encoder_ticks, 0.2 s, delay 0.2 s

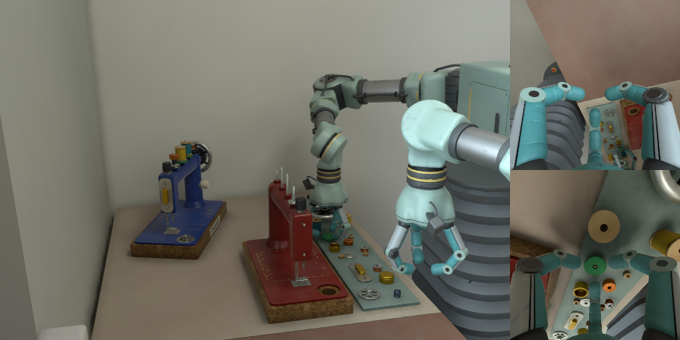R joints 87 44 -109 123 -130 87 60, 396 -193 23, 0 0 -100, -100 8 0, 44, tips 0 -30 133, 26 15 132, -26 15 132. L joints 91 67 -84 132 -124 116 44, 359 301 168, 0 0 -100, 95 30 0, 33, tips 0 24 133, 21 -12 132, -21 -12 132. Torso joints 349. Base. Camera 711 1112 600, -10 -95 -29, -99 11 -3
3036,2548,803,3442,572,3038,2733,44,0,-30,133,26,15,132,-26,15,132,3087,2808,1087,3548,638,3366,2550,33,0,24,133,21,-12,132,-21,-12,132,349,0,0,2048

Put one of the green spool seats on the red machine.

3018,2545,800,3434,559,3029,2742,34,0,-24,133,22,13,132,-22,13,132,3087,2808,1087,3548,638,3366,2550,33,0,24,133,21,-13,133,-22,-13,133,349,0,0,2048
